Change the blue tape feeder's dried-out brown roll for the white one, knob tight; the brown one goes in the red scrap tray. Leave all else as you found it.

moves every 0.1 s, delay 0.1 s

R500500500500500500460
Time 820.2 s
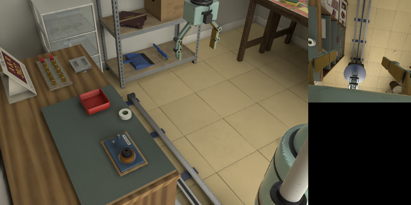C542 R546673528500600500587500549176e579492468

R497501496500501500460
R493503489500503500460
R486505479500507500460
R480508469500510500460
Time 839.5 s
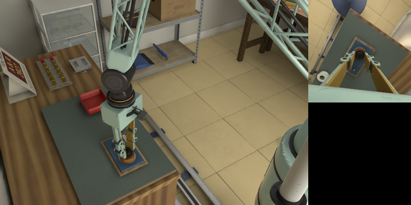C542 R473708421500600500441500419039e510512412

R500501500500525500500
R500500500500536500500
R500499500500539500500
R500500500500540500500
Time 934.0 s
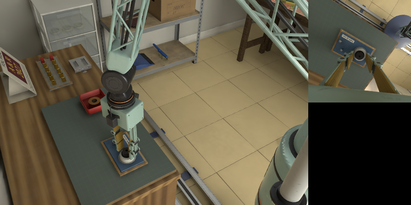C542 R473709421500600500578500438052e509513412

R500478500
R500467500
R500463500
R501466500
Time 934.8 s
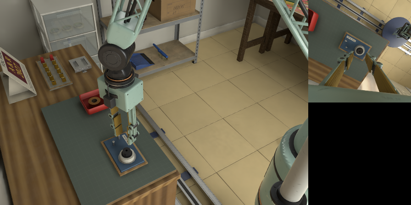C542 R473688421500600500578500438052e525498409

R501496500
R500498500
hold
R500499500
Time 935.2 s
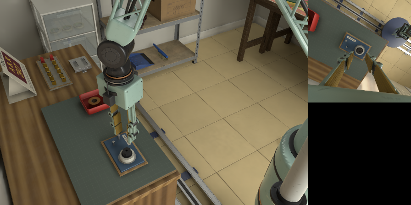C542 R473686421500600500578500438052e526497408

hold
hold
hold
hold
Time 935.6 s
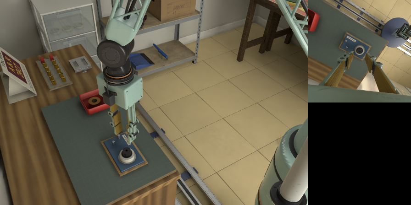C542 R473686421500600500578500438052e526497408

hold
hold
hold
hold
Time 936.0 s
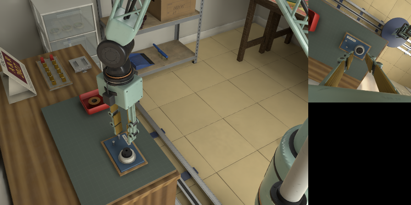C542 R473686421500600500578500438052e526497408

done
